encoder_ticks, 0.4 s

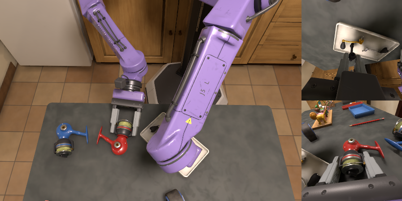R joints 62 22 84 91 -22 51 74, 600 64 23, 81 43 -39, 47 -88 0, 56. L joints 115 -9 -15 60 46 -97 22, 554 244 84, -40 0 -92, 1 -100 0, 17. Torso joints 720. Camera 778 302 713, -39 -30 -87, -60 80 0
2756,2295,3009,3080,1799,2631,2887,56,3356,1944,1883,2729,2577,939,2300,17,720

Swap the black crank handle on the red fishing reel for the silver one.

2755,2294,3010,3079,1797,2630,2888,46,3336,1913,1905,2709,2584,947,2337,0,720
